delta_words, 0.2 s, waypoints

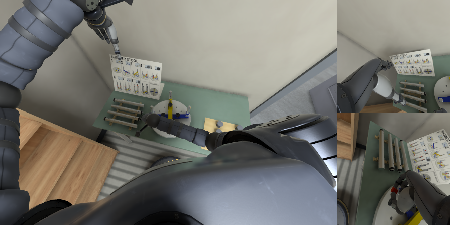R -132 726 288, 13 99 -4, -69 12 72, 3, tips 17 34 106, 18 58 108, 6 45 63, -10 42 56, -22 41 51. L -211 281 447, 0 100 0, 34 0 -94, 96, tips 15 12 123, 21 -106 124, 4 -106 125, -13 -107 122, -28 -104 102. Base. Head -20 62. Camera 820, 0 88 47, 100 0 0

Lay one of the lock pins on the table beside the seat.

R left 32 down 43 away 10 tipaway 3 ccw 1 tipleft 4 close 3t501508496i502491495m500500500r500500500l500500500 L right 0 B500500500 E501500
